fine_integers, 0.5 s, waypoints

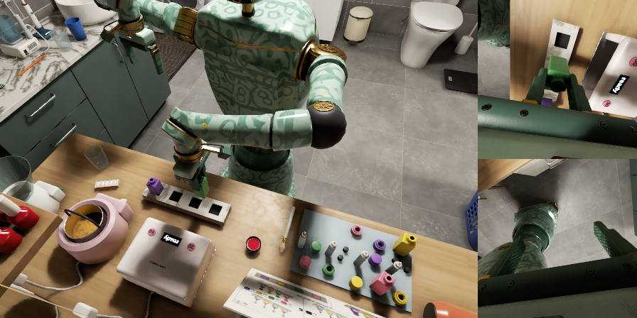R 289 -281 284, 0 0 -100, 0 -100 0, 110. L 508 86 166, 0 1 -100, 98 22 0, 32. Base. Camera 792 431 805, -50 -36 -79, -54 84 -4
28887,-28149,28399,31400,3,-23,11000,50801,8635,16551,-19592,-24449,-122,3190,0,0,0

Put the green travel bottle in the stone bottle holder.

28869,-28107,28426,31414,4,-15,11000,52181,4503,10975,-19675,-24559,-109,2203,30,-16,-2
